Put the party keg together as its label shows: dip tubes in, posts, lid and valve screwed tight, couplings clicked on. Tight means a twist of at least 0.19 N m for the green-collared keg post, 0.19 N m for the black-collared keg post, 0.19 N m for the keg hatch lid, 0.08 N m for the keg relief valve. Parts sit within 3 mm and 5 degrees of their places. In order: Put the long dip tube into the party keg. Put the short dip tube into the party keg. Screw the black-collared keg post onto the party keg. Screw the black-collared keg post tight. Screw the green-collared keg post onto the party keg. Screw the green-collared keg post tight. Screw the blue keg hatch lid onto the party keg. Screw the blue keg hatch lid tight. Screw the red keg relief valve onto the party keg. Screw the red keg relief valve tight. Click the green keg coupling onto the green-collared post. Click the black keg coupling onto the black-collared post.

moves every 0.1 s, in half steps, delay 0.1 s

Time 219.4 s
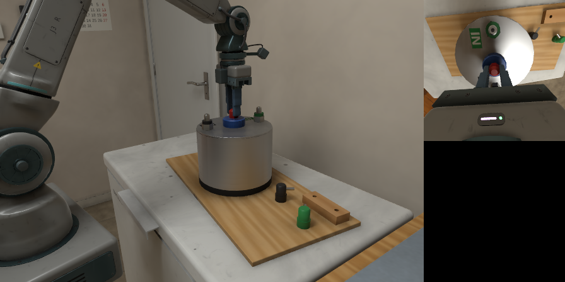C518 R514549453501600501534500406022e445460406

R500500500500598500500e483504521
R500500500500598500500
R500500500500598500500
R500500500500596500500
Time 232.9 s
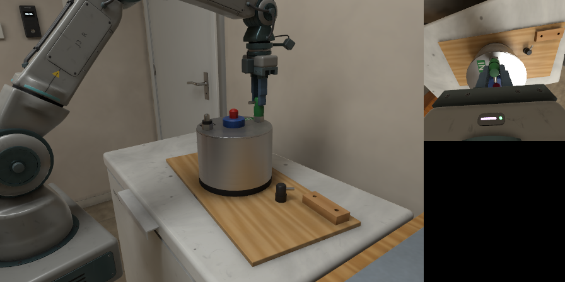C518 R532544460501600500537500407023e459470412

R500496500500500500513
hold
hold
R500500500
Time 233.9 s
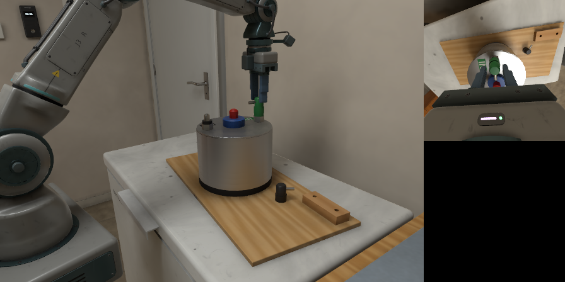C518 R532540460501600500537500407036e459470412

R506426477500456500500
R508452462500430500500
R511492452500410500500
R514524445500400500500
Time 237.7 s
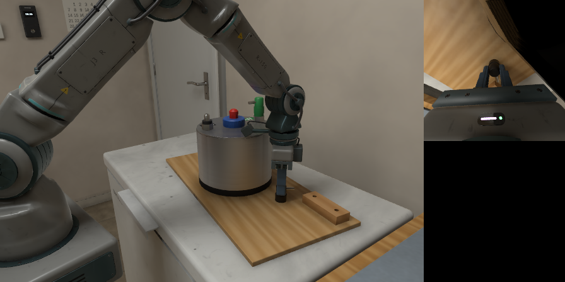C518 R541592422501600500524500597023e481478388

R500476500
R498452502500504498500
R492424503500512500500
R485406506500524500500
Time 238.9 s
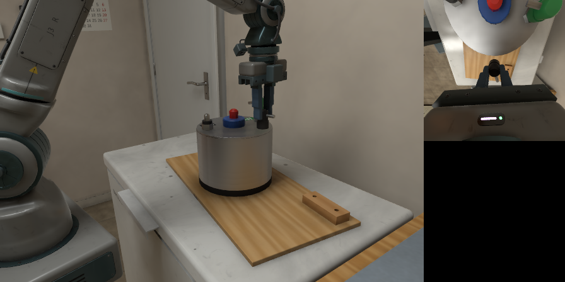C518 R528544428501600500584499555023e455460388

R444480529500594500500
R444480529500594500500
R446480529500594500500
R446480529500594500500
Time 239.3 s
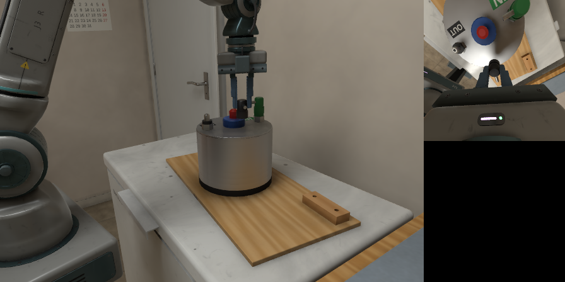C518 R516539435501600500599499488023e446456390

R444480529500594502500
R444480529500594502500
R446482529500594500500
R449490526500588500500
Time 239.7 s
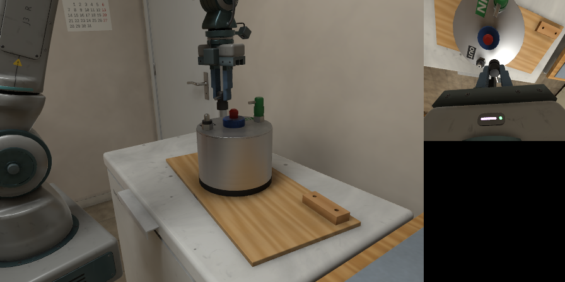C518 R504535441501600500569500427023e437453390

R455498523500578500500
R468508517500558500500
R481516509500532502500
R493516505500512502500
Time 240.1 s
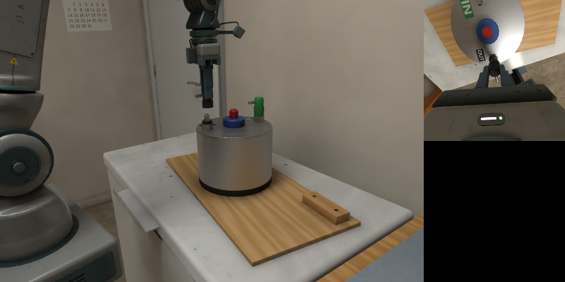C518 R496535446501600500525500403023e432452390

R498508502500504500500
R500502500
hold
hold
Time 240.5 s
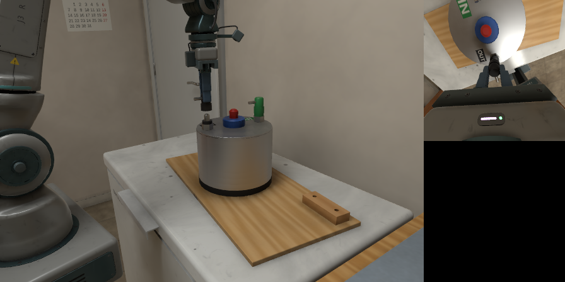C518 R495537446501600500522500402023e432452390

hold
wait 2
R500502500
R500506500
R500508500
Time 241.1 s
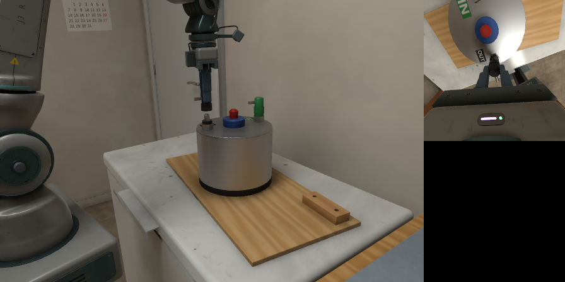C518 R496537446501600500522500402023e433452390

R500510500
R500510500
R500510500
R500510500
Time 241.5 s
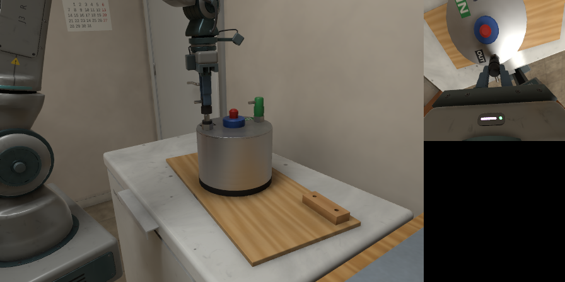C518 R495539446501600500522500402023e433452391

R500510500
R500510500
R500510500
R500512498
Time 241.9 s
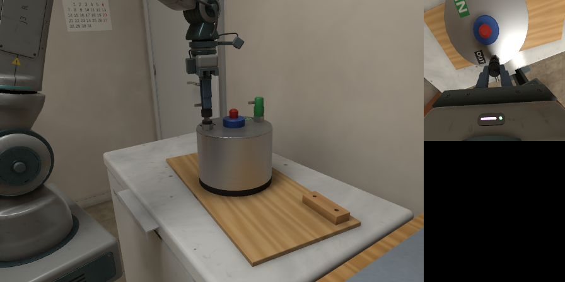C518 R496541446501600500522500402023e434452391

R500514498
R500518500
R500520500
R500518500
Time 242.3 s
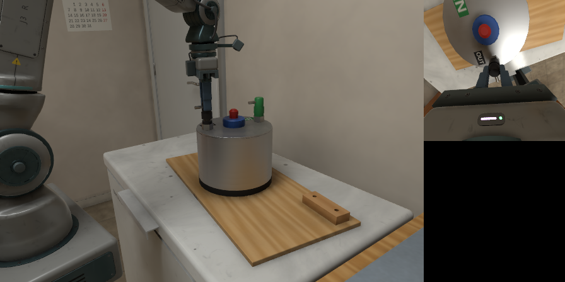C518 R496543446501600500522500402023e434452392

R500522500
R500524500
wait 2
R500526500
R500528500
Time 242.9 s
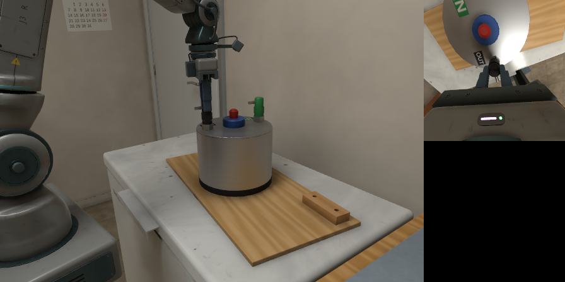C518 R495543446501600501522500402023e434452392

R500528500
R500528500
hold
hold
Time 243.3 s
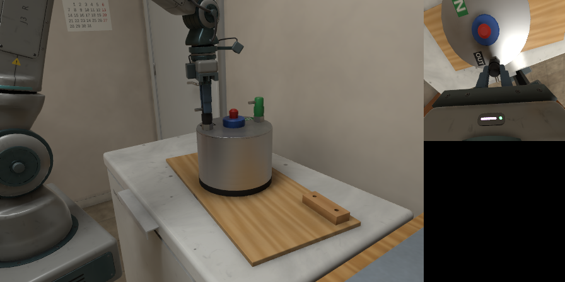C518 R495544446501600501522500402023e434453392

R500516500
R500510500
R500504500
R500498500
R500496500
hold
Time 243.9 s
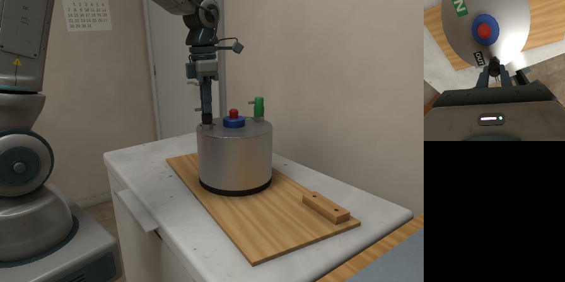C518 R496544446501600500522500402023e434453392

hold
R500500500
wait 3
R500498500500500500537
hold
R500496500
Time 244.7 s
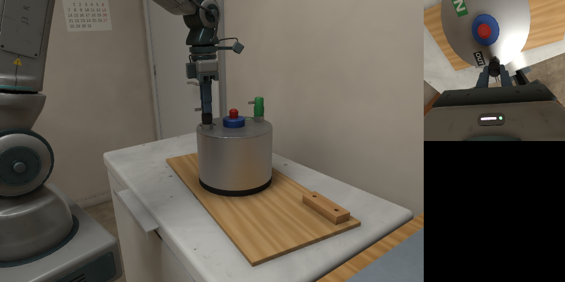C518 R496544446501600500522500402023e434452392

hold
hold
hold
R500494500
R500480498
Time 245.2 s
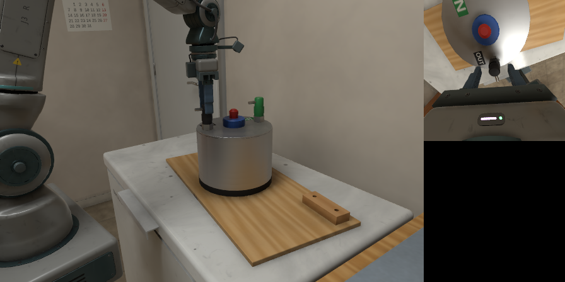C518 R496543446501600500522500402060e434452392

R499458496
R501430492
R500414488
R502414488
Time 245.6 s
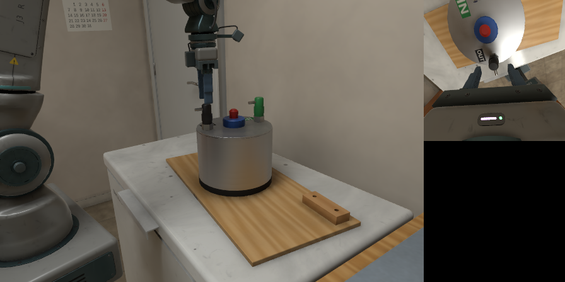C518 R496532445501600500522500402060e430451388

R502428488
R501452492
R499474496
R500490498
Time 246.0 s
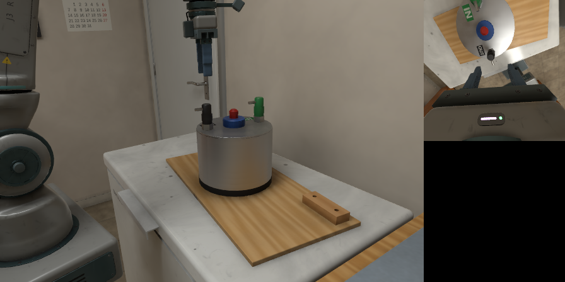C518 R496519443501600500522500402060e429450386

hold
R502500500
hold
hold
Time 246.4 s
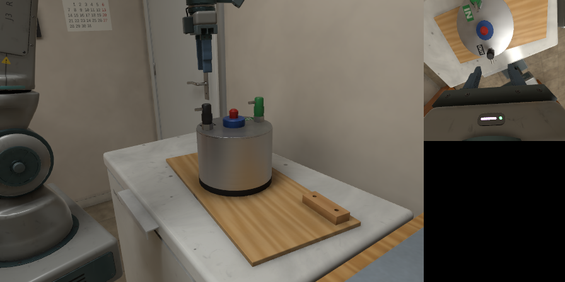C518 R496518442501600500522500402060e429450386

hold
hold
hold
hold
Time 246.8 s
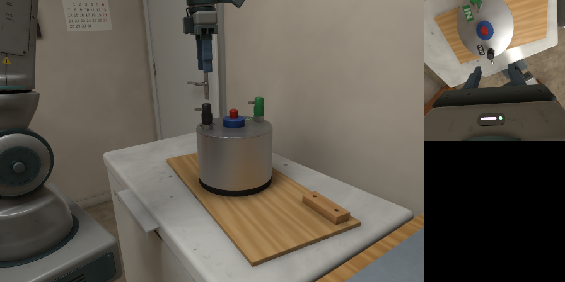C518 R496518442501600500522500402060e429450386

hold
hold
hold
hold
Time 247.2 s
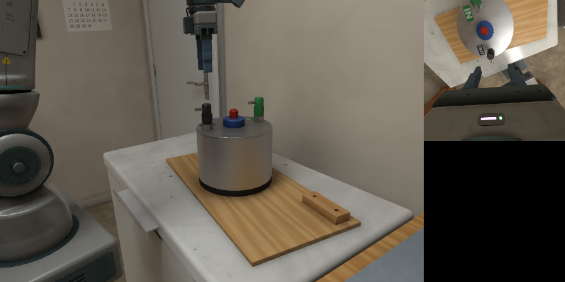C518 R496518442501600500522500402060e429450386

done
